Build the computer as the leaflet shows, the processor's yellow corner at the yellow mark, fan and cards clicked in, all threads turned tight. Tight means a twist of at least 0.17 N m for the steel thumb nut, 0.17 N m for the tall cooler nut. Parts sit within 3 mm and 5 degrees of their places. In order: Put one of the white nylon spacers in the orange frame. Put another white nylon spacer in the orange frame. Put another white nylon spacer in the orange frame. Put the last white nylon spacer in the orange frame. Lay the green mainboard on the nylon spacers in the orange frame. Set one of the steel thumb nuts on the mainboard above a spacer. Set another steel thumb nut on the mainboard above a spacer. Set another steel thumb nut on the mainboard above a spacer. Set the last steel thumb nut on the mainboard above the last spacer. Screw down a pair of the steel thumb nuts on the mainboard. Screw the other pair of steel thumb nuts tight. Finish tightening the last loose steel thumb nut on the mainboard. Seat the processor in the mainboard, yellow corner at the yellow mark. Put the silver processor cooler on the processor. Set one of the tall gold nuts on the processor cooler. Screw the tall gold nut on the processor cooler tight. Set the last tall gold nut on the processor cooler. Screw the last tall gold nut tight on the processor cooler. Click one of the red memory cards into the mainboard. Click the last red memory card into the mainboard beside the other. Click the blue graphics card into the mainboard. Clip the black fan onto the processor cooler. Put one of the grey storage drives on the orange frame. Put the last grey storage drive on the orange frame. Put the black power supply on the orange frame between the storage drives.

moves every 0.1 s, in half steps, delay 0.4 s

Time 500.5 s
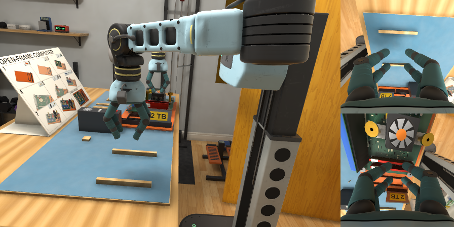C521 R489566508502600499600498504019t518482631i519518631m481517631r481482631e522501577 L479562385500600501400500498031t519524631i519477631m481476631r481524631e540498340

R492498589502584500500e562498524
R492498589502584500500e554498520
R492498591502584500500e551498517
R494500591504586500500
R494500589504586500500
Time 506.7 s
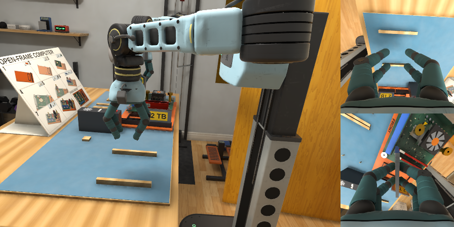C521 R472555500501600501590499544000t519492630i519508630m481507631r481491630e511497565 L479562385500600500400500498031t519524631i519477631m481476631r481524631e540498340

R487506429498418500500
R488518437498422500500
R491548451498436500500
R494578464498454502500
R497588480498470502500
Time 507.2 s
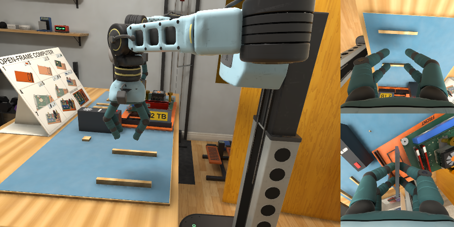C521 R469555483500600501550499586000t519492630i519508630m481507631r481491630e502497551 L479563385500600501400500498031t519524631i519477631m481476631r481524631e540498340

R499580492498482502500
R502554500
hold
Rt500529480i500458461
hold
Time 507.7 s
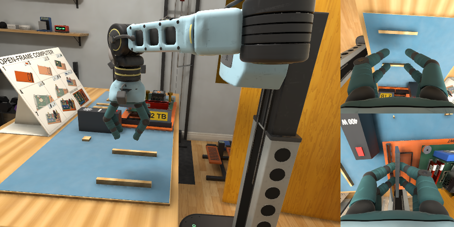C521 R466567472500600500508500600000t519492630i519508630m481507631r481491630e499503541 L479563385500600501400500498031t519524631i519477631m481476631r481524631e540498340

hold
hold
hold
R500498504
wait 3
R501500488502500494500
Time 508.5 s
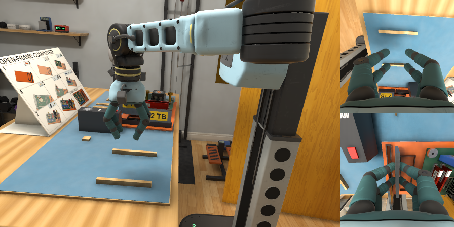C521 R466572472499600500506500600000t519492630i519508630m481507631r481491630e499506541 L479563385500600501400500498031t519524631i519477631m481476631r481524631e540498340

R500502474503498488500
R500502466505498486500
R498504468503498486500
R500506478
R501510490
R502512500500500500500
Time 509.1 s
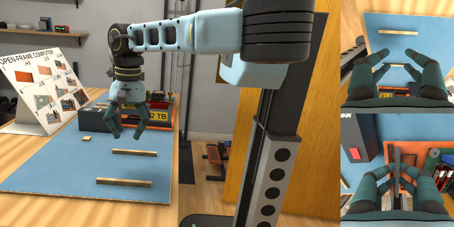C521 R466572471502600501505499600000t519492630i519508630m481507631r481491630e498506538 L479562385500600501400500498031t519524631i519477631m481476631r481524631e540498340

R502514502
R500510502
R498506502500500504500
R500502502500500506500
R504502502501500510500
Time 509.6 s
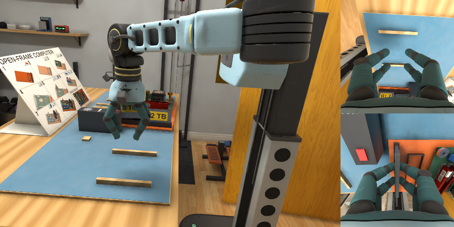C521 R466574466509600502504497600000t519492630i519508630m481507631r481491630e497508532 L479562385500600501400500498031t519524631i519477631m481476631r481524631e540498340

R508506501501500512500e500494506
R508508501501500512500e500492506
R506510502
R504508504
hold
